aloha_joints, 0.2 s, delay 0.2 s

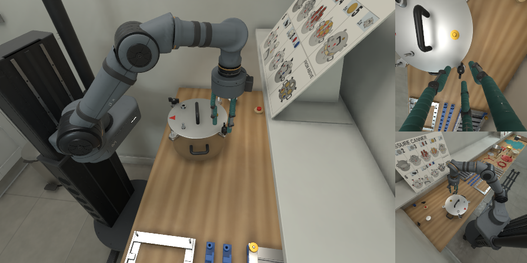R joints 47 -85 38 65 -28 93 31, 509 157 188, -1 0 -100, 35 94 0, 55. Torso joints 715. Base. Camera 626 -389 712, -26 65 -72, 94 34 -4
[0.817, -1.485, 0.656, 1.132, -0.482, 1.625, 0.539, 0.43, 0.715, 0.000, 0.000, 0.000]

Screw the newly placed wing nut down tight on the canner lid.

[0.810, -1.470, 0.651, 1.141, -0.481, 1.619, 0.440, 0.43, 0.715, 0.000, 0.000, 0.000]
